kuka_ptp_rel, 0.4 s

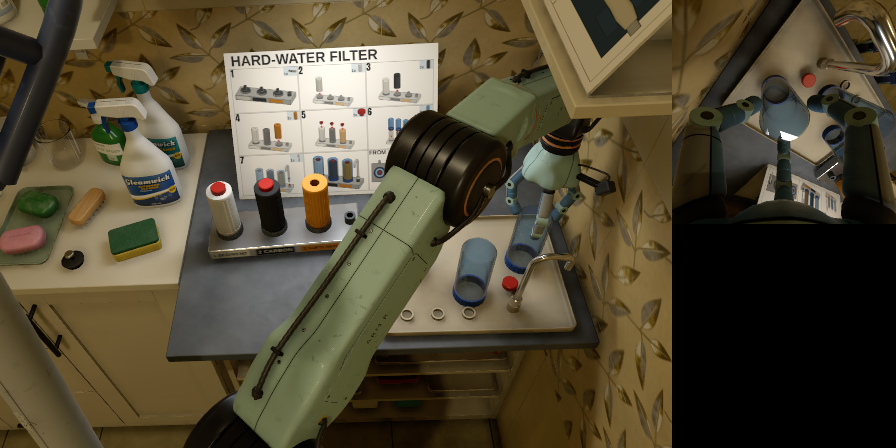R joints 21 47 57 -1 78 -146, 552 -233 132, -17 -1 -99, -57 82 9, 59, tips 0 -36 147, 33 19 147, -33 19 147. Torso joints 280. Base. Camera -166 -179 910, 58 27 -77, 37 -93 -4

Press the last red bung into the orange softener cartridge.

GRIP(39.2)
SET_thumb({thumb_x 0.0, thumb_y 18.6, thumb_z -7.2})
SET_index({index_x -23.1, index_y -13.7, index_z -10.2})
SET_middle({middle_x 23.6, middle_y -13.0, middle_z -10.7})
